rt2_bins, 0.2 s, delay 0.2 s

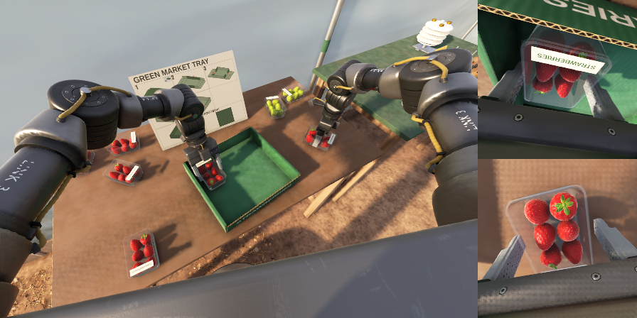R 608 -456 38, 0 0 -100, 74 -68 0, 94. L 511 25 43, -37 -17 -91, 43 -90 -1, 78. Base. Camera 121 -13 660, 57 -10 -82, -18 -98 0

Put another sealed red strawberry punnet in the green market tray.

0 127 128 130 128 128 128 79 128 128 130 128 128 128 40 128 128 128
